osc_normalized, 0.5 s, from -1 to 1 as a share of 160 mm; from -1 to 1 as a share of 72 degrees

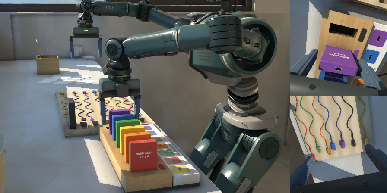R 496 -386 187, 0 11 -99, 100 2 1, 110. L 472 252 87, -1 0 -100, -100 -2 1, 87. Base. Camera 675 1311 431, -25 -94 -25, -97 25 1

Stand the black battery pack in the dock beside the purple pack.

[0.000, 0.000, 0.000, 0.000, 0.000, 0.000, -1.00, 0.104, -0.120, 0.319, -0.001, 0.000, -0.155, -0.57, 0.000, 0.000, 0.000]
